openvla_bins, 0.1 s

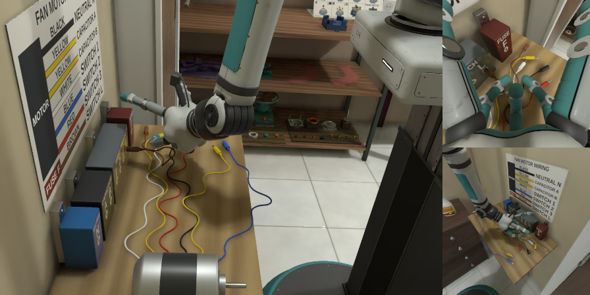R -128 -32 936, -56 10 82, 69 60 41, 89, tips 0 -119 127, 112 -36 129, 11 15 147, 12 -17 93, -17 -6 147. Base. Camera 556, 7 -84 -53

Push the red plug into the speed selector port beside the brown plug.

131 128 130 127 140 136 144 128 128 128 128 128 128 128 128 128 128 128 128 128 128 128 128 128 128
